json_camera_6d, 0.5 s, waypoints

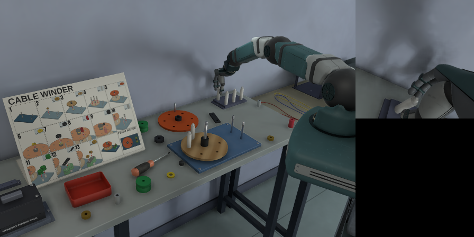R 209 -145 1723, -4 87 50, -26 -49 83, 29, tips 15 25 124, 24 69 126, 6 70 126. Base. Camera 787, 3 -87 -49
{"arm": {"position": [0.209, -0.145, 1.723], "rotation": [-0.964, 0.100, -0.245, -0.262, -0.487, 0.833], "gripper": 0.029, "thumb": [0.015, 0.025, 0.124], "index": [0.024, 0.069, 0.126], "middle": [0.006, 0.070, 0.126]}, "base": [0.000, 0.000, 0.000]}

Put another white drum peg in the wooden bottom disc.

{"arm": {"position": [0.209, -0.145, 1.723], "rotation": [-0.962, 0.104, -0.251, -0.269, -0.484, 0.833], "gripper": 0.010, "thumb": [0.015, 0.033, 0.124], "index": [0.024, 0.057, 0.126], "middle": [0.006, 0.058, 0.126]}, "base": [0.000, 0.000, 0.000]}
